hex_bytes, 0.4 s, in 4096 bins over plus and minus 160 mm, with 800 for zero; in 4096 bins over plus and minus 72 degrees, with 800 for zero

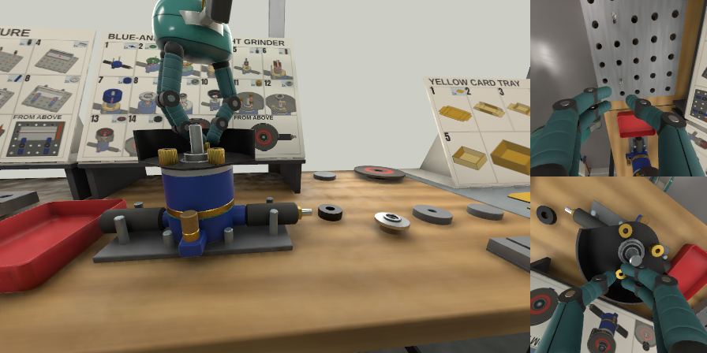R -81 13 262, 0 100 0, -79 0 -62, 6, tips 0 -12 146, 12 11 146, -12 11 146. L -479 -48 132, 0 100 0, 7 0 100, 19, tips 0 19 145, 12 -18 146, -12 -18 147. Base. Head -6 16. Camera 147, 0 27 96, 100 0 0

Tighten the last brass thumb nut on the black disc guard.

826813836807804BC3F5F8008008008008008008007F8810800800800800800800D8B800800800800800800800800800800800800800800
